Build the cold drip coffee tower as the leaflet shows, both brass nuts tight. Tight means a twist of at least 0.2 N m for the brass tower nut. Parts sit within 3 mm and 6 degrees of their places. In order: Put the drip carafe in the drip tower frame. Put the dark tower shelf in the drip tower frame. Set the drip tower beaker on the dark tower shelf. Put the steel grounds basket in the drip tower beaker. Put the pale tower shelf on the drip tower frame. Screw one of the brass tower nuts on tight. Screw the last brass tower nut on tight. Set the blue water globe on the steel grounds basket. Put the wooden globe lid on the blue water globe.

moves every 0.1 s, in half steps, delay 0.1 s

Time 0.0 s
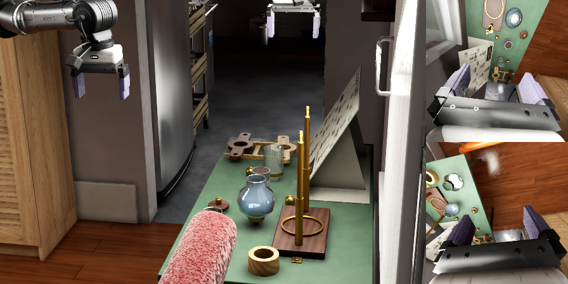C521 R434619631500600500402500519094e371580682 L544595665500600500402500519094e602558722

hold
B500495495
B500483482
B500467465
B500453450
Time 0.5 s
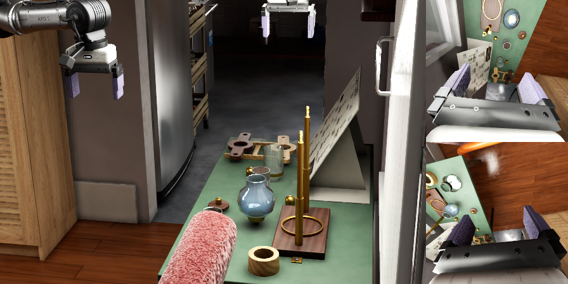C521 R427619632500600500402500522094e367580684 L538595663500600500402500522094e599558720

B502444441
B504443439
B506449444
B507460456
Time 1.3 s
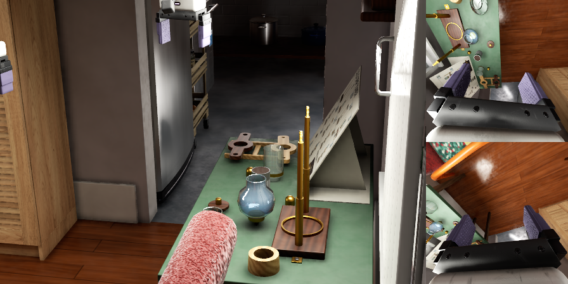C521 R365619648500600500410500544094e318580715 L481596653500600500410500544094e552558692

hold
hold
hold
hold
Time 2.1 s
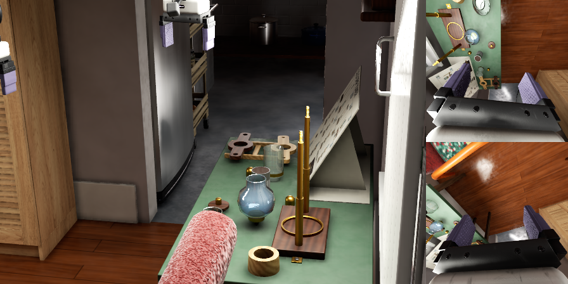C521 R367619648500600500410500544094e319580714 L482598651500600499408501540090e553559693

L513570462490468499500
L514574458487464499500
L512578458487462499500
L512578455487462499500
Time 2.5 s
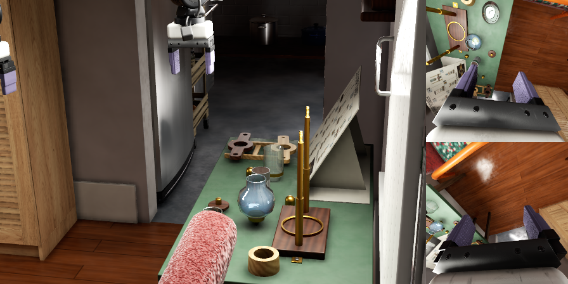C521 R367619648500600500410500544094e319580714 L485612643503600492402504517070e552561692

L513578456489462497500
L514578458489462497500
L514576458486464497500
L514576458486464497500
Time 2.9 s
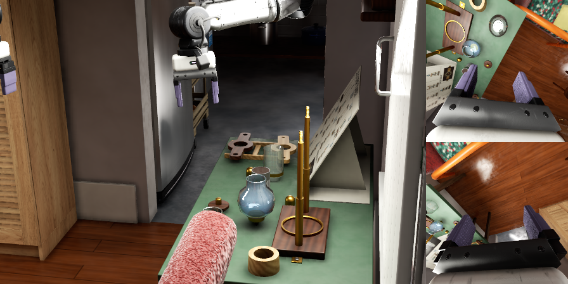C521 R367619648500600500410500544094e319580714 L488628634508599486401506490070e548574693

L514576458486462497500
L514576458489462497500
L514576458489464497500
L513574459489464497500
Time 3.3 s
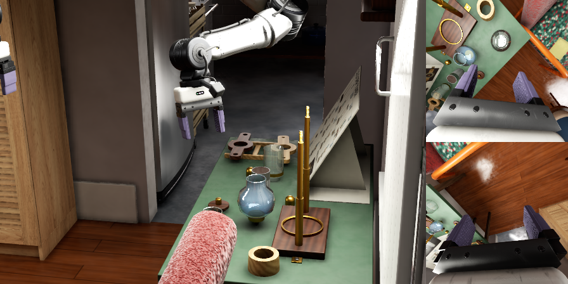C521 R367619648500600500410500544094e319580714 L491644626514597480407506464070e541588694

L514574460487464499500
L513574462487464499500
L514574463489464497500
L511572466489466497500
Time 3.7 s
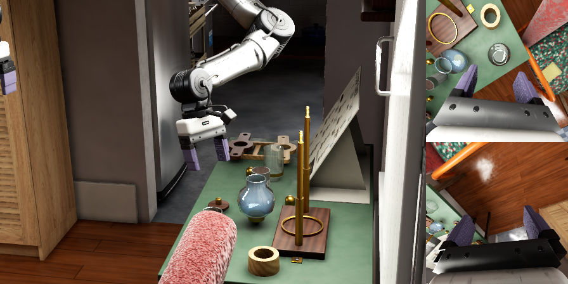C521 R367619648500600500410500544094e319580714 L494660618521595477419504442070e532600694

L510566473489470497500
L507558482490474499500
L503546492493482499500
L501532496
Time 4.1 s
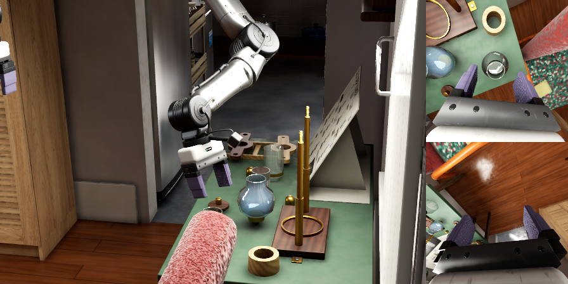C521 R367619648500600500410500544094e319580714 L496673613527593476432500426070e522608693

L500518500
L501508499
hold
hold
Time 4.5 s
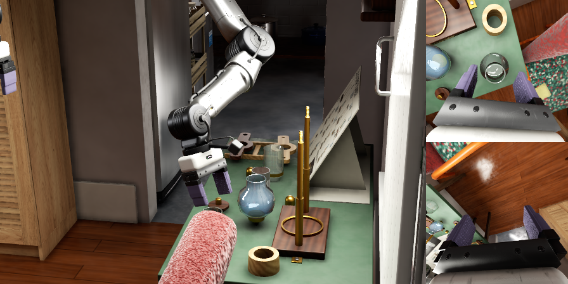C521 R367619648500600500410500544094e319580714 L496676612528593475434500425070e520610693

hold
L501506501500498500500
L501514501
L499526501
L499536501
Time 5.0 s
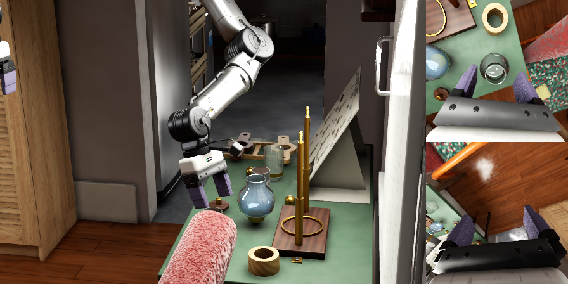C521 R367619648500600500410500544094e319580714 L496678612528593475434500425070e519611693

L500542500
L500542500
L500532500
L500520500
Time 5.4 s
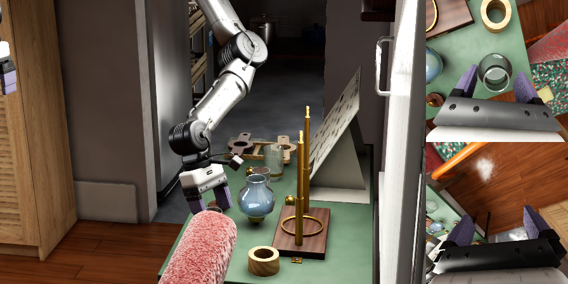C521 R367619648500600500410500544094e319580714 L496686612528593475434500425070e515614693

L500510500
hold
hold
hold
hold
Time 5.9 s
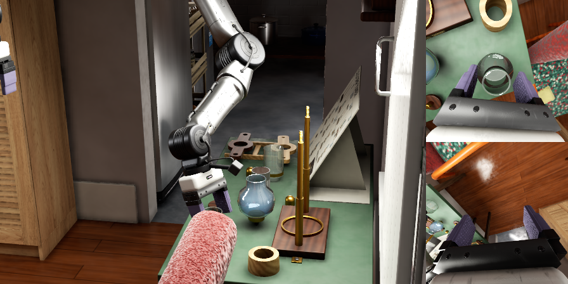C521 R367619648500600500410500544094e319580714 L495688612528593475434500425070e513614693

hold
L503500500
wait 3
L500500500500500500466
hold
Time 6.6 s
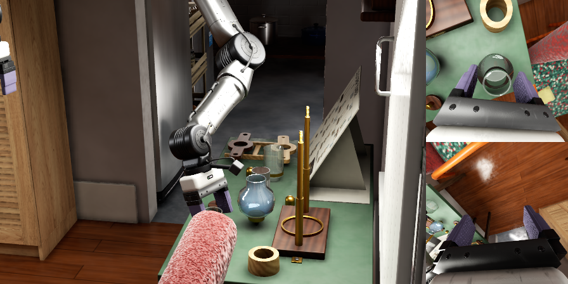C521 R367619648500600500410500544094e319580714 L496688612528593475434500425070e514614693

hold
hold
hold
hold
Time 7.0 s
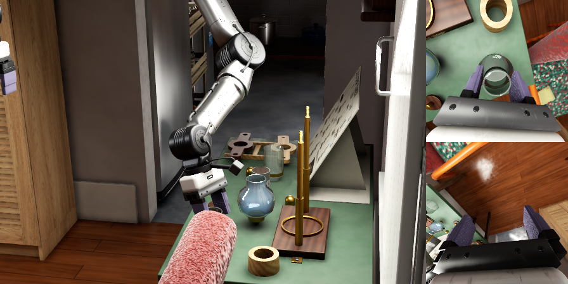C521 R367619648500600500410500544094e319580714 L496688612528593475434500425047e514614693

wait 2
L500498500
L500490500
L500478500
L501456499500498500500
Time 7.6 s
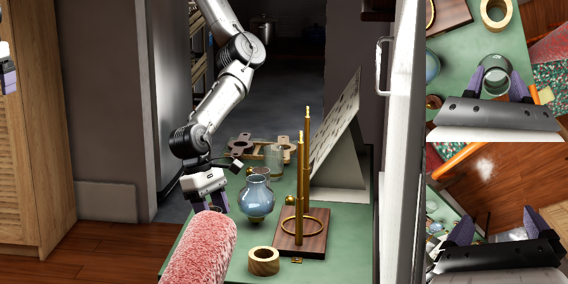C521 R367619648500600500410500544094e319580714 L496687613528593475434500425047e514614693

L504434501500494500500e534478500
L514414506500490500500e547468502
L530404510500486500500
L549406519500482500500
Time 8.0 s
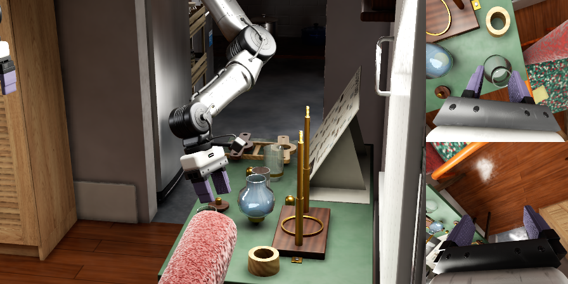C521 R367619648500600500410500544094e319580714 L498673613529593476438500422045e520610694

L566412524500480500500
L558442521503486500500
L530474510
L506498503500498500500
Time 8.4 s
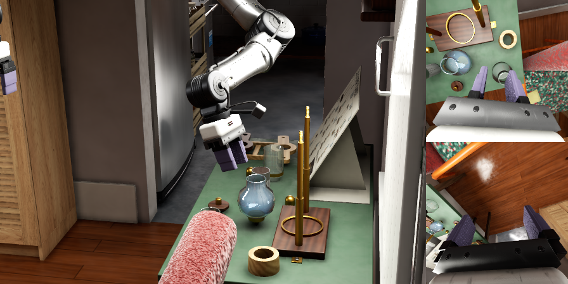C521 R367619648500600500410500544094e319580714 L509658617532593480447500415036e532602697

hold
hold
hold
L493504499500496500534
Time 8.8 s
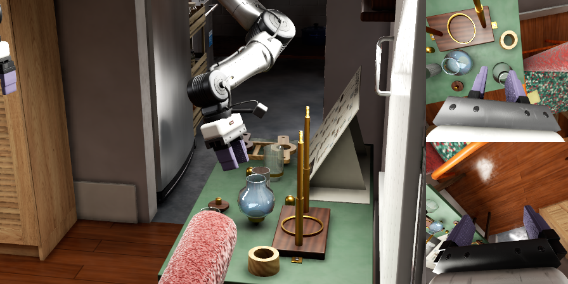C521 R367619648500600500410500544094e319580714 L509658617532593480447500415036e533602697

L484512496500492500500
L470524490500482500500
L459534487500474500500
L451542484500470500500
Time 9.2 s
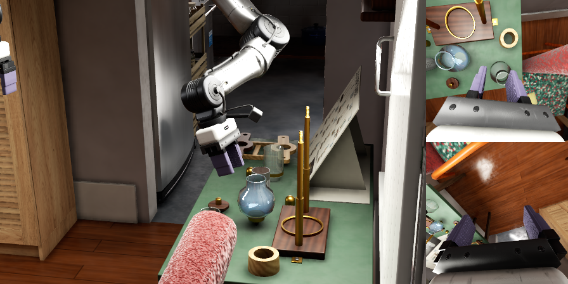C521 R367619648500600500410500544094e319580714 L505661616533593483455500411044e529605696

L452548486500468500500
L460550488500470500500
L473546493500474500500
L486538497500484500500
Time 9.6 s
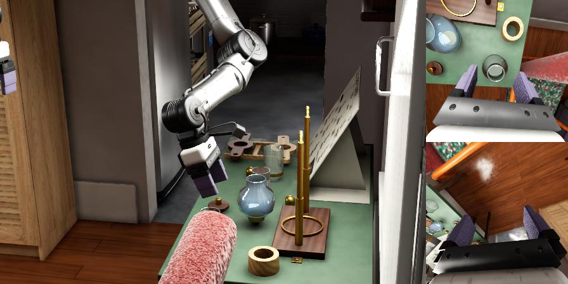C521 R367619648500600500410500544094e319580714 L496671613536593490475500403070e515612691

L496528499500492500500
L500516500
L501508499
hold
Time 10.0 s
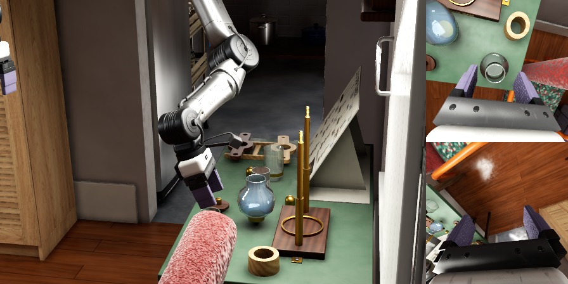C521 R367619648500600500410500544094e319580714 L495676613537593493481500402070e509615690

hold
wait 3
L499500501
hold
hold
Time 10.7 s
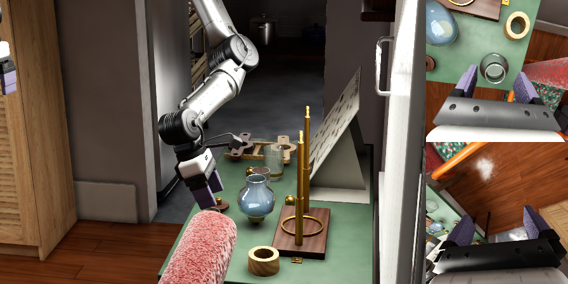C521 R367619648500600500410500544094e319580714 L495676613537593493480500402070e509615690

hold
L500506500
L500514500
L500526500
L500536500
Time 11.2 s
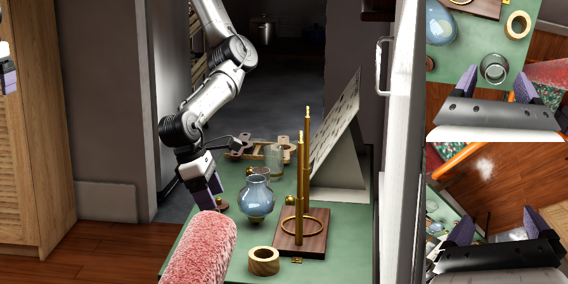C521 R367619648500600500410500544094e319580714 L495678613537593493481500402070e508615690

L500542500
L500542500
L499532499
L500520500
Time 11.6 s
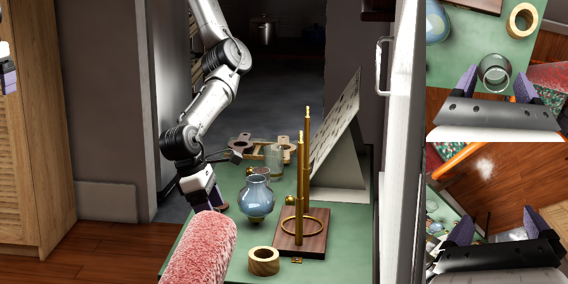C521 R367619648500600500410500544094e319580714 L495686613537593493481500402070e505617689

L500508500
hold
L500500500
hold
L500500500500500500466
hold
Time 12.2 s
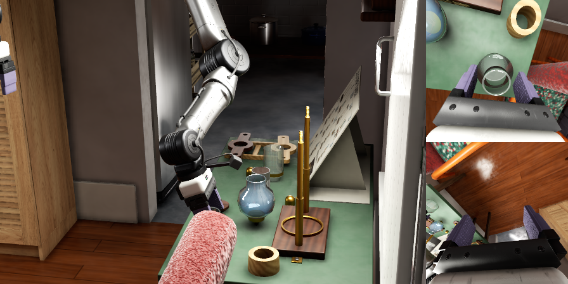C521 R367619648500600500410500544094e319580714 L495688613537593493480500402070e503617689

L500500500
hold
hold
hold
hold
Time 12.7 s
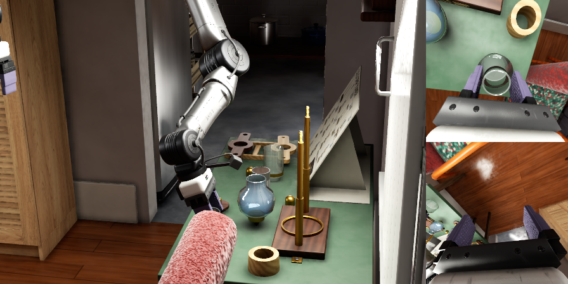C521 R367619648500600500410500544094e319580714 L495688613537593493480500402048e503617689

hold
L500498500
L500490500
L500478500
L501456499e525488500
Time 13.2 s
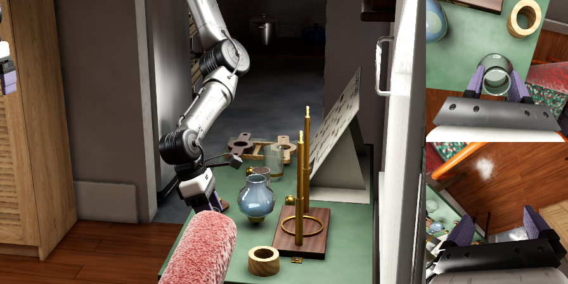C521 R367619648500600500410500544094e319580714 L495688613537593493480500402046e503617689

L506436500
L516414504
L528402509
L548402517
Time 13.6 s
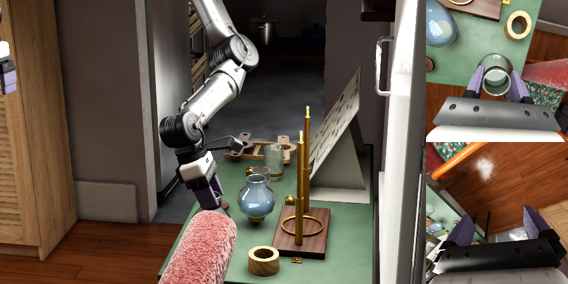C521 R367619648500600500410500544094e319580714 L496675613537593492480500402046e510614690

L568410523
L583424530
L593438534e583450536
L599450534
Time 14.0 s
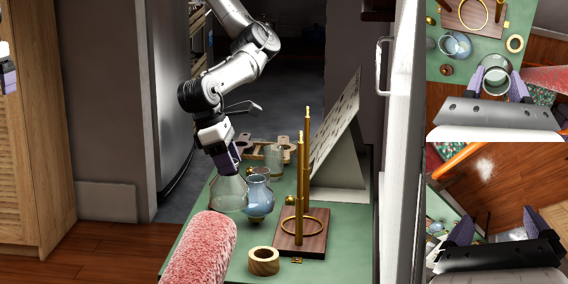C521 R367619648500600500410500544094e319580714 L508657618536593492480500402046e525607696

L603460536
L604474537
L604490540
L599514537
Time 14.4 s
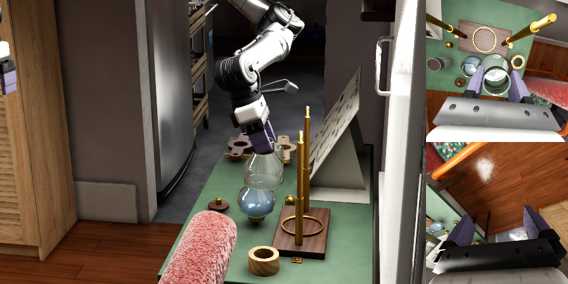C521 R367619648500600500410500544094e319580714 L529649625536593492480500402046e540597705

L588540532
L566570524
L545588517e487522510
L521594510e477530500
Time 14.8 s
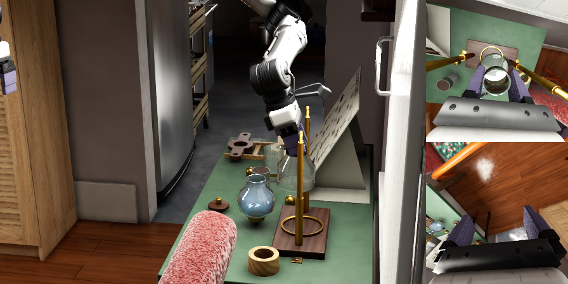C521 R367619648500600500410500544094e319580714 L547656632536593493480500402046e545595713

L508584503
L500566500
L499548499
L499528499
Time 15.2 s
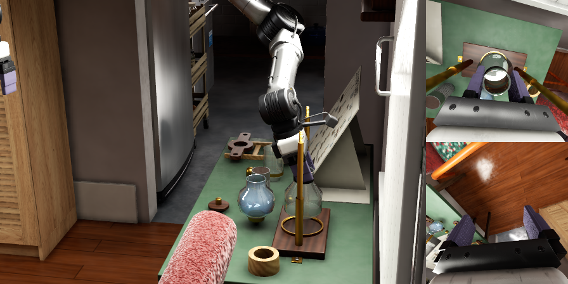C521 R367619648500600500410500544094e319580714 L550674633537593493481500402046e540601713

L499512499
hold
hold
L500500500
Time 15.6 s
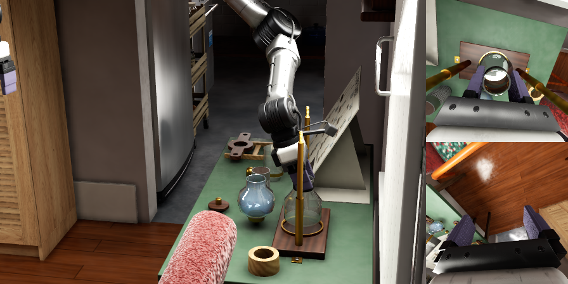C521 R367619648500600500410500544094e319580714 L550678633537593493480500402046e538603712

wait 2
L500502500
L500506500
L500512500
L499518499
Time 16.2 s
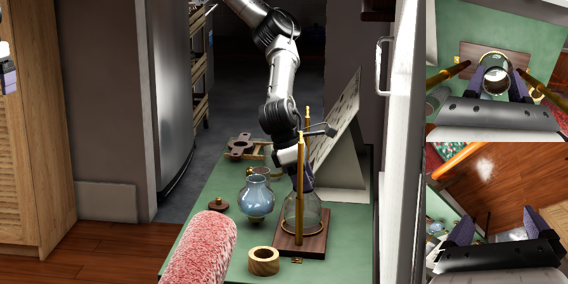C521 R367619648500600500410500544094e319580714 L550679633537593493480500402046e538604712

L500518500
L500516500
L500510500
L499508499
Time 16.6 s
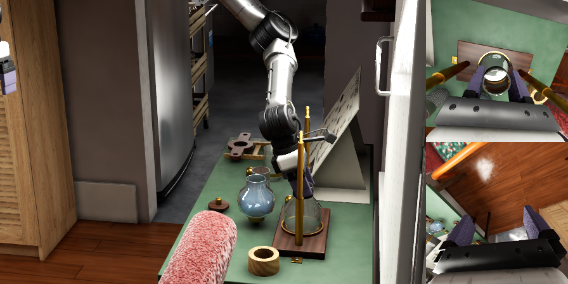C521 R367619648500600500410500544094e319580714 L550682633537593493481500402046e536605711

L500504500
hold
hold
L501502501501500499540
L500502500501500499540
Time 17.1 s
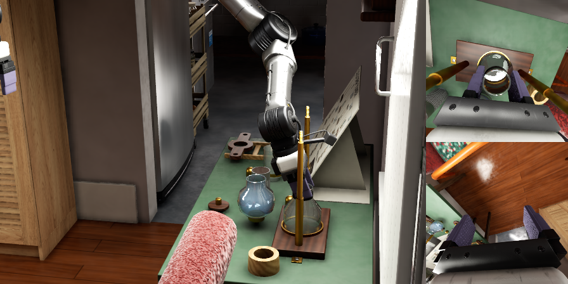C521 R367619648500600500410500544094e319580714 L550683633537593492480500402046e535606711

L501502501500500500540
L501502501499500499540
L500500500499500499534
hold
